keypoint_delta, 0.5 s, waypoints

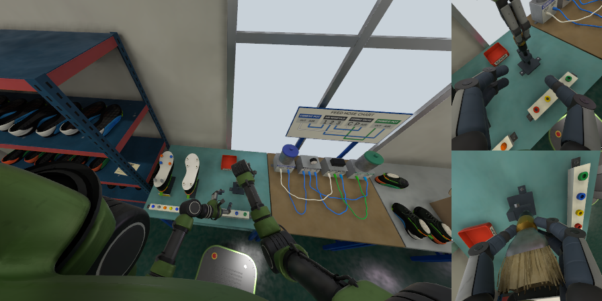R 90 845 433, 0 100 -2, -24 -2 -97, 25, tips 0 -23 146, 12 20 146, -12 19 146. L -1 812 295, 48 57 67, 62 32 -72, 59, tips 0 39 146, 12 -37 146, -12 -37 146. Base. Camera 1023, 0 79 61, 100 0 0

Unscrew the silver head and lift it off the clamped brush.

R500496497484498490514500518t500517494i500490496m500489496 L500500499503501498497498504t500501500i500500500m500500500 B500500500
